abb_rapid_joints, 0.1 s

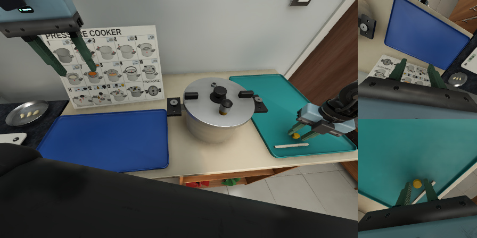R joints 135 65 -119 105 -85 77 62, 477 -389 27, 1 -1 -100, -42 -91 0, 33. L joints 143 59 -84 112 116 -112 -94, 397 298 270, 0 0 -100, -46 89 0, 56. Torso joints 424. Base. Camera 178 13 423, 59 11 -80, 18 -98 0
T_ROB_R: MoveAbsJ [135.0,65.5,-119.4,105.0,-85.3,77.2,61.5], vmax, fine, tool0;
T_ROB_R: g_MoveTo 32.9;
T_ROB_L: MoveAbsJ [142.8,59.3,-83.5,112.2,116.2,-112.1,-93.8], vmax, fine, tool0;
T_ROB_L: g_MoveTo 55.6;
Set_torso [423.8];
Set_base [0.0,0.0,0.0];

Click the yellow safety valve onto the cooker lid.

T_ROB_R: g_MoveTo 2.7;
